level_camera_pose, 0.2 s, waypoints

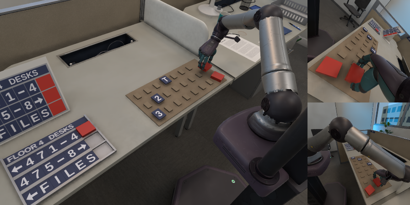R 366 737 1029, 0 100 0, -69 0 -73, 58, tips 15 9 124, 24 82 126, 6 82 125, -9 41 58, -21 40 53. Base. Camera 794, 7 72 69, 99 -10 0
R592684507500600500431500427058t500500500i500500500m500500500r500500500l500500500 B500500500

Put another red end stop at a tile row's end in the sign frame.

R581680497500600500431500428043t501519498i499491499m500491499r499501499l500501499
